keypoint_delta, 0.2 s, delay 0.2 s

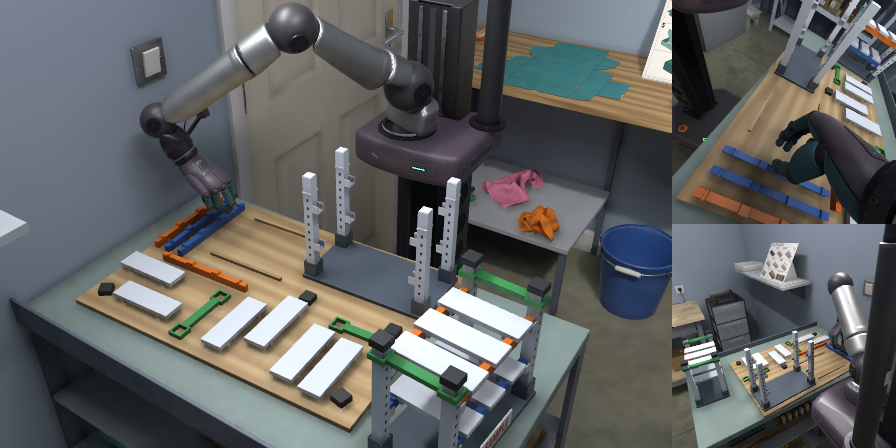R -281 885 1431, 4 97 24, 83 10 -55, 18, tips 15 30 125, 24 64 126, 6 64 125, -10 40 66, -21 39 60. Base. Camera 969, -1 55 83, 100 2 0

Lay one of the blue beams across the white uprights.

R480509499491501487485502495t500500500i500501499m500500500l500500500 B500500500
